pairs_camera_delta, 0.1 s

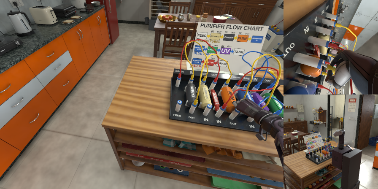R 493 46 654, 40 -27 88, -85 -48 24, 2, tips 13 29 90, 15 49 92, 5 38 53, -9 36 47, -18 35 43. Base. Head 10 46. Camera 608, 0 -70 -72

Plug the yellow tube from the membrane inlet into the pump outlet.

position x=+0 y=+3 z=+2 rotation rx=+0.5 ry=+0.3 rz=-0.3 grip=-2 thumb thumb_x=+5 thumb_y=+19 thumb_z=-12 index index_x=+4 index_y=-20 index_z=-14 middle middle_x=+0 middle_y=+0 middle_z=+0 ring ring_x=+0 ring_y=-1 ring_z=+0 little little_x=+0 little_y=+0 little_z=+0 | base forward=+0 left=+0 turn_left=+0.0
